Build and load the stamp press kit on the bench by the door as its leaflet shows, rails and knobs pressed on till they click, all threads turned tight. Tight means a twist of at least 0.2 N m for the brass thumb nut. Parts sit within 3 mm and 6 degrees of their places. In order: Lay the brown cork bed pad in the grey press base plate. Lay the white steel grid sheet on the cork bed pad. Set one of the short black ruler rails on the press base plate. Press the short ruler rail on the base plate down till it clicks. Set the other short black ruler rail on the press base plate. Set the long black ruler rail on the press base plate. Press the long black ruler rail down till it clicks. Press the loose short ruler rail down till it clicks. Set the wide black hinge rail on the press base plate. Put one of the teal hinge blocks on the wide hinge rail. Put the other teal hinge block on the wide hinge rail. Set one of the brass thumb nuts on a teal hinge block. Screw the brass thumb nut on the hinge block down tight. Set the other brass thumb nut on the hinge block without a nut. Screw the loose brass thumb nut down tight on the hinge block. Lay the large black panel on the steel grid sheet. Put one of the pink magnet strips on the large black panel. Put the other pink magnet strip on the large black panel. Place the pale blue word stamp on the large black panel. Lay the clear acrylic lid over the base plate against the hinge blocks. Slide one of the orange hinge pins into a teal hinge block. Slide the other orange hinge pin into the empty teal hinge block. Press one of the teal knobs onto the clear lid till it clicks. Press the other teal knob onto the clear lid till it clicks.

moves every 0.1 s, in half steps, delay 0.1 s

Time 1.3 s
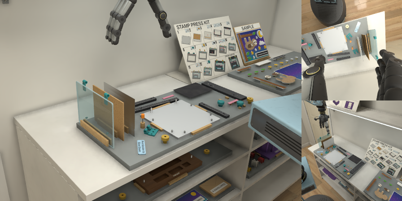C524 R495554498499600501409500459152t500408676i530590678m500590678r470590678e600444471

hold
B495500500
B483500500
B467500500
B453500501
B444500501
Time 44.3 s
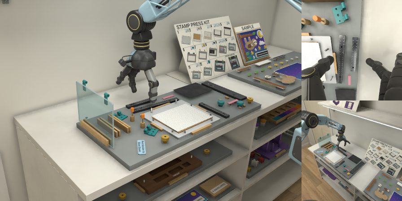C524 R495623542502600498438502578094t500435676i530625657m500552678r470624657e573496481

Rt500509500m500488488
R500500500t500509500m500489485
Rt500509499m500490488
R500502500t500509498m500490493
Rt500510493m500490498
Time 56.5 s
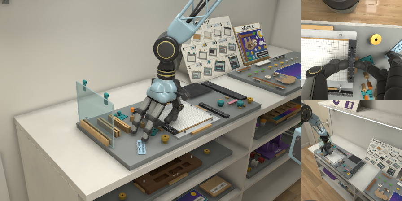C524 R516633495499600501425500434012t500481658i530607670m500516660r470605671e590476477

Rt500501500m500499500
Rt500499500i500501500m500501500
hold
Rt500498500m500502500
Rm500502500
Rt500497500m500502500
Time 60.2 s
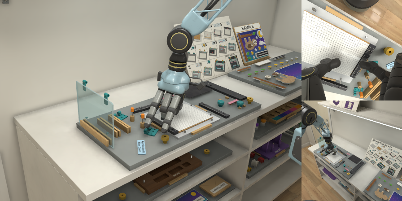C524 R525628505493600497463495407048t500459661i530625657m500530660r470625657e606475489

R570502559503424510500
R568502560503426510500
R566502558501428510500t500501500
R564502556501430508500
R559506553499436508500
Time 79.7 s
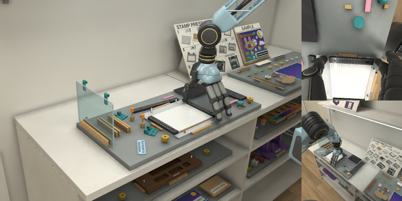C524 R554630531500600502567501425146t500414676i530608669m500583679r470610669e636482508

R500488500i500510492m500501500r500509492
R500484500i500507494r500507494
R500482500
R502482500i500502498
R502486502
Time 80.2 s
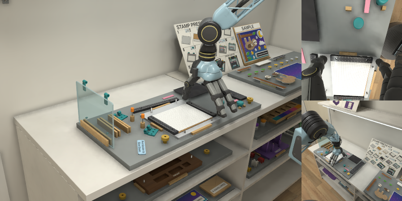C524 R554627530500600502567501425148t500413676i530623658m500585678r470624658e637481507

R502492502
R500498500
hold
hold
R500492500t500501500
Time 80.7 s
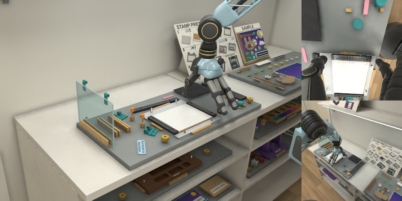C524 R554625530500600502567501425148t500413676i530625657m500585678r470624657e638480506

R500482502t500504500m500496500
R498472502500506502500t500508500m500492500
R497468504500512502500t500510500m500490500
R495470509500524502500t500510500m500489500
R492474513502536504500m500489500
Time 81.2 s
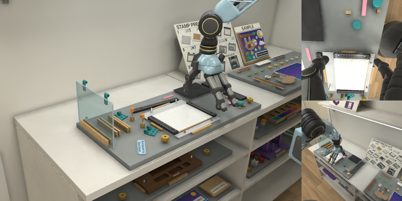C524 R554620531499600502564502423134t500420676i530625657m500577679r470624657e639477504

R490486517503548506500t500506500m500489500
R486494520503556506500t500505500m500489500
R489500522505558505500t500506499m500489499
R486500520505558505500t500507499m500489499
R486500520507558505500t500508499m500489500
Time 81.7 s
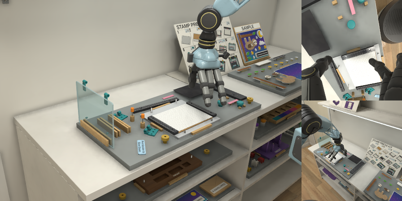C524 R551617535496600505527505404108t500430677i530625657m500561678r470624657e635473499

R487500522507558505500t500509500m500489500
R486500520507558505500t500509500m500488495
R486500520506558503500t500509500m500488489
R486498520508558503500t500509500m500488485
R484500520508558501500t500509500m500490487
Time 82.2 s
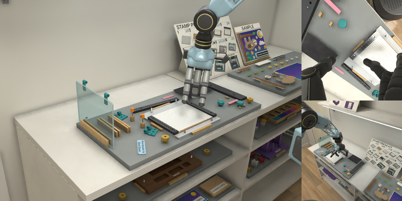C524 R548617541496599512476510403078t500441676i530625657m500543673r470624657e626470493

R484498520508558501500t500509498m500490492
R486500520508558499500t500510493m500490496
R486500520510558499500t500511488m500490499
R484500520510558499500t500511485m500490500
R485500522510558497500t500511487m500495500
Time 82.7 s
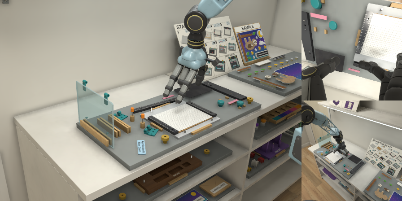C524 R544617546503598519432516428048t500455670i530625657m500527660r470624657e613470487

R485502522508558497500t500510492m500495500
R484504520508556497500t500508497
R486506518508552497500t500506500e458526501
R490510515506540497500t500505501e464526505
R494512513504530498500t500507501
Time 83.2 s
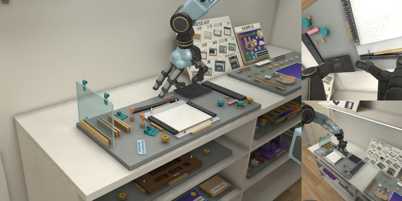C524 R541617551513597521408520466028t500469657i530625657m500520660r470624657e600475485

R497514504502516498500
R498510502t500505500
R500508500500502500500t500500499m500499499
Rt500501498i500495504m500496498r500496504
R500504500500500500500t500502500i500500501m500501500r500501500
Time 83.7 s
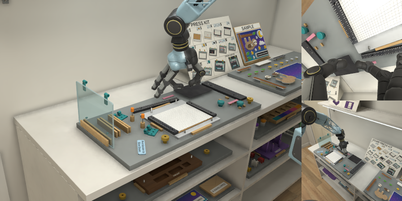C524 R540620553519596520404522484020t500476658i530625657m500519660r470624657e596478486

Rt500501500i500499501m500498500r500499501
R500502500t500501501i500502498m500502501r500501498
R500502500t500501501
R500504498t500501500r500504497
hold
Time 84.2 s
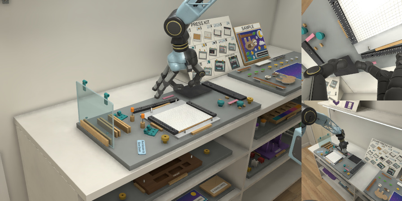C524 R540621553519596520404522485018t500477658i530624657m500519660r470621661e596479486

R500502500i500501500
R500502500r500501499
hold
R502502500
R502502500
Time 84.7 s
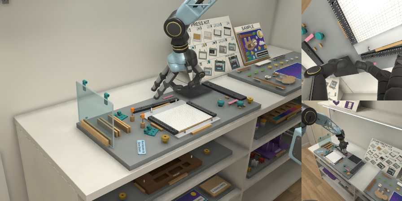C524 R540622553519596520404522485018t500478658i530625656m500519660r470625657e595479486

hold
R500502500
R500502500
hold
hold
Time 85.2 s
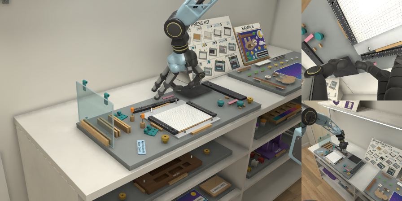C524 R540622553519596520404522485018t500478658i530625657m500519660r470624657e595479486

R500500500
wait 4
R498512500
R498522498
R498526498
R500518500
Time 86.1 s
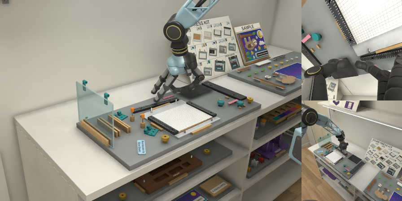C524 R539625552519596519404522485018t500478658i530625657m500519660r470624657e594481487

R499510504
R495504511
R492502517i500499501
R490500519
R492496515
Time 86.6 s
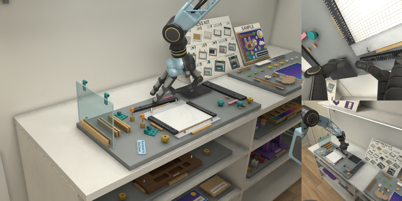C524 R538627555518596519404522484018t500478658i530625657m500519660r470624657e593483488

R497492506
R498484500
R500480498i500500499
R500484500
R500494500i500501499
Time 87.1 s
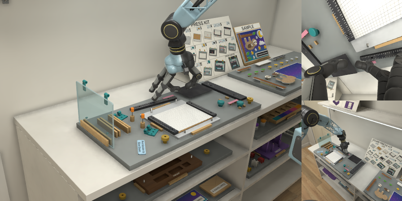C524 R537624556519596520404522485018t500478658i530623658m500519660r470624657e593483488

Ri500505496
Ri500505496
Ri500503497
hold
hold
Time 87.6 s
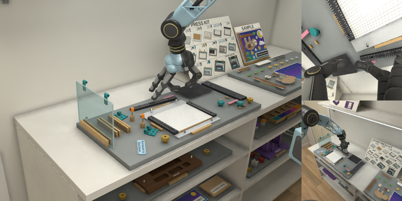C524 R537624556519596520404522485018t500478658i530624658m500519660r470624657e593482488

R492500497498508502500i500503498
R481500492499520504500
R464500487495540507500i500502498
R449500480493558509500
R434502476491576511500
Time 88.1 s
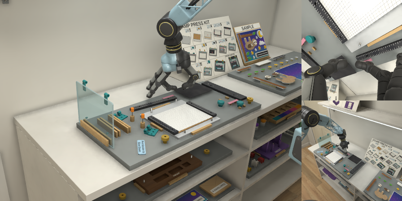C524 R532624554519597514402518503018t500478658i530625657m500519660r470624657e592484488

R425506469492586513500
R423510468494590515500
R427514469494586517500
R438520474496572515500
R453524482498554512500
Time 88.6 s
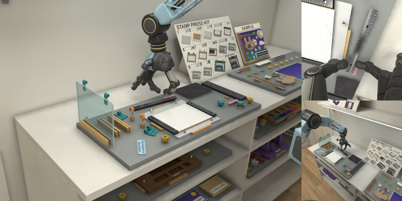C524 R514626546510599497427510567018t500478658i530625657m500519660r470624657e583492489

R470520488501534508500
R487514494501518504500
R496506497500506502500
hold
hold
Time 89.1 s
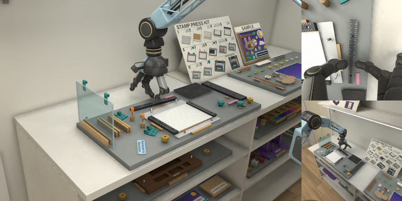C524 R508630544505600495443507582018t500478658i530625657m500519660r470624657e579495488

hold
hold
R502506500500500502500
R500512500
R500518498
R498522498500500502500
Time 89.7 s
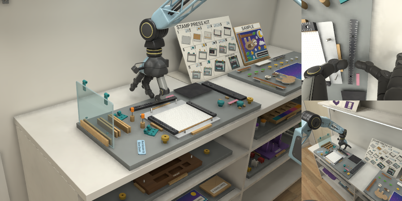C524 R508631544504600495443506582018t500478658i530625657m500519660r470624657e580495488

R500518498
R502512500
hold
R500502500
hold
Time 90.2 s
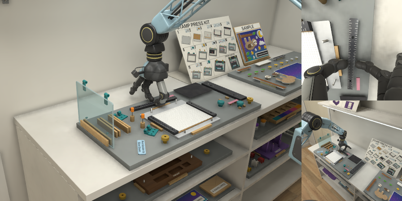C524 R508635543503600495443506582018t500478658i530625657m500519660r470624657e579497489

hold
Rt500504500m500497500
Rt500505500m500495500
Rt500505500
Rt500504500m500495500
Rt500500499i500499501m500498499r500499501
Rt500501498i500494505m500496497r500494505
Ri500493506m500496497r500493506
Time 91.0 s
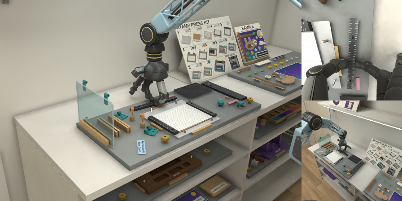C524 R508635543503600495443506582012t500481659i530625657m500516661r470624657e579497489

Rt500503498i500493506m500496498r500492506
Ri500492506r500492506
Ri500492506r500492506
Rr500492505
Ri500494504r500494504
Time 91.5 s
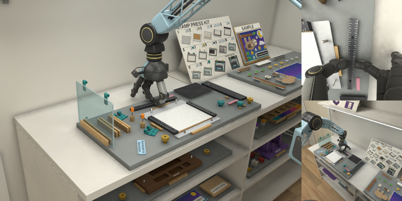C524 R508635543503600495443506582012t500480658i530614666m500516660r470613666e579497489

R500496500
R502488500500498500500r500497502
R505474495500496500500i500497502
R513460488500490500500
R527454472500476500500
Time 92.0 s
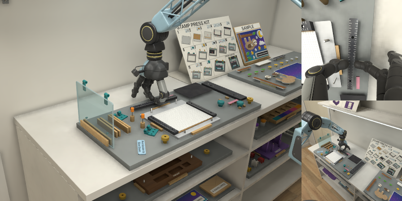C524 R509633543503600495442506581012t500480658i530608670m500516660r470606670e580496488

R542458452500458500500
R561470430500440500500
R574482416500426500500
R581494409498416498500e562436482
R579498411498412498500e561444486
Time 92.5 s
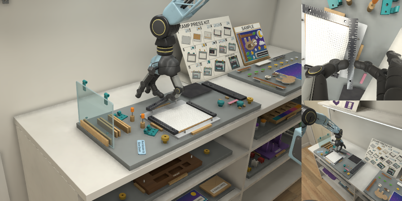C524 R520624530504600497415505552012t500480658i530606671m500516660r470606671e590480483

R574500416498408498500
R566498421498406498500
R561498430500406498500
R557500438500404500500
R549500445498404500500
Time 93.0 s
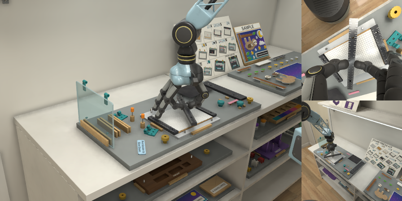C524 R538624510506600502403506475012t500480658i530606671m500516660r470606671e604468479

R542500452498404498500
R535500459500404498500
R532500464500404500500
R525500473498404500500
R518498484498404500500
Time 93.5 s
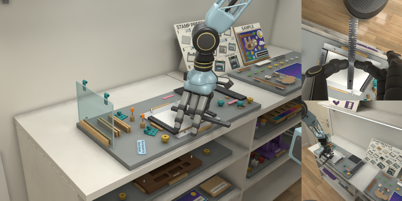C524 R548624498503600506455507411012t500480658i530606671m500516660r470606671e614463478

R505500493500404500500
R498500500500404500500
R493506509500410500500
R490512513498420500500
R491518511498438502500
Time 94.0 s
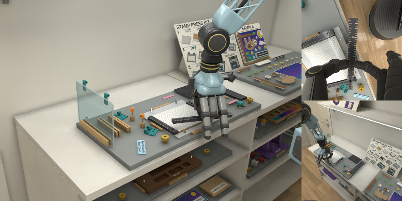C524 R550625496498600507535507407012t500480658i530606671m500516660r470606671e623465486

R493522505500456502500
R498520502500476502500
R498516500500490500500
R500508500500498500500
hold
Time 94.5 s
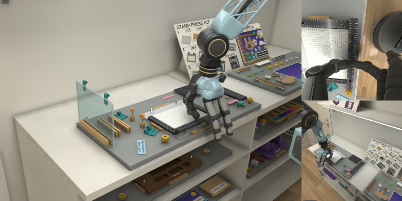C524 R548629498495600505565507424012t500480658i530606671m500516660r470606671e625471494

hold
hold
hold
R502502500498500502500
R504502499497500504500
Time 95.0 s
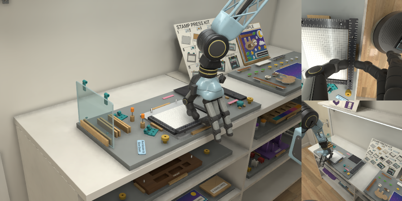C524 R548630498495600505565507425012t500480658i530606671m500516660r470606671e624471494

R504508499
R502510500
R500510500
hold
hold
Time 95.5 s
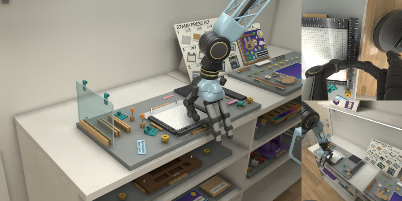C524 R548631498493600504565507425012t500481657i530606671m500516660r470606671e625472495

hold
R498504502
R496506502
R498510502
R500512502
R502512500
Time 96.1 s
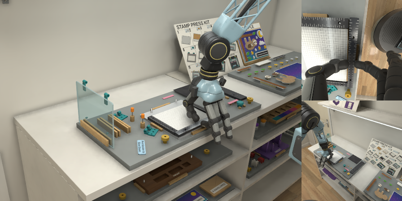C524 R548632498493600504565507425012t500480658i530606671m500516659r470606671e624473496

R500508500
R500500500
hold
hold
hold
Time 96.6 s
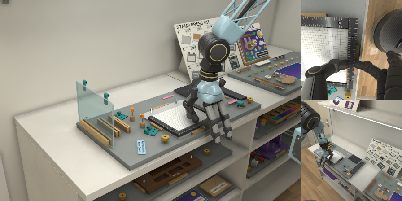C524 R548633498493600504565507425012t500480658i530606671m500516659r470606671e624473496

hold
hold
Rt500503499m500497500
Rt500501500m500499500
Rt500499500m500501500
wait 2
Rt500498500m500502500
hold
Ri500506496m500502500r500506496
Ri500512492r500512492
R500494500i500514490m500501501r500515489
R500486500i500512491m500501501r500512491
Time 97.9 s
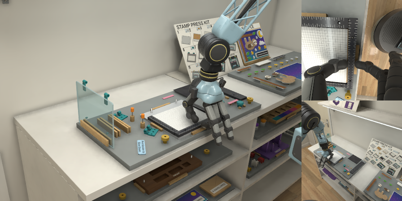C524 R548633498493600504565507424017t500478658i530614666m500518659r470613666e624473496

R507482495493498493500r500508493
R516488486483498480500i500505496r500505496
R516498484483498480500
R507508489491500489500
R501514496i500502498
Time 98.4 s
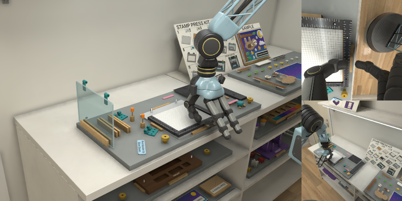C524 R551631496503600496566495425018t500478658i530623658m500519660r470625657e627476500

R500518500
R500520502
R502524500t500499502
hold
R504520498t500497505
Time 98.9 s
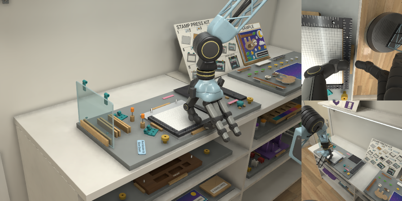C524 R550633496503600496566495425015t500481653i530623659m500519660r470624657e625478501

Rt500496507
hold
Rt500495508
Rt500494509
Rt500493510
R505520495t500492511
R505524495t500491511
R506528497
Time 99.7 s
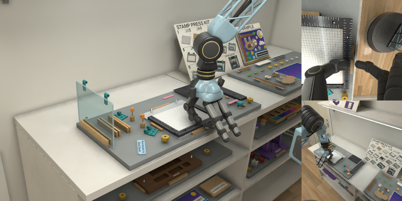C524 R550633496502600497566496425014t500481655i530623659m500519660r470624657e625478501

R506530497t500490511
Rt500489512
R505530495t500488512
Rt500487512
Rt500486513
Rt500485513
Rt500484513
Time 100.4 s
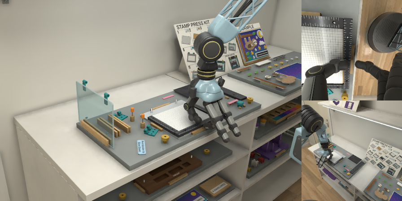C524 R550633496502600497566497425014t500482655i530623659m500519660r470624657e625477500

Rt500484513
Rt500483513
hold
Rt500483513
R504530498t500482513
R504524498
R504512499t500482512
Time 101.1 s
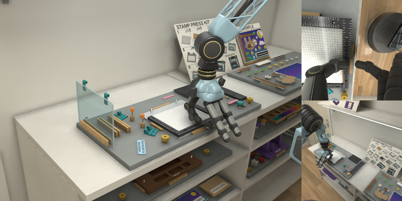C524 R550632496502600498566497425016t500480657i530623659m500519660r470624657e625477500

R502498502493504495500
R501488506495518495500
R500478512496534497500t500486506
R502480518498554498500t500492503
R505486524498574500500t500504496
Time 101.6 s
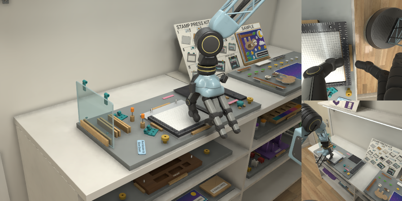C524 R551628497503600495553494416030t500465667i530623659m500519660r470624657e627475498

R505494526500588500500t500512492
R503498526500594498500t500513492
R503500526500596498500t500509494
R506500528500596500500
R506500528500596500500
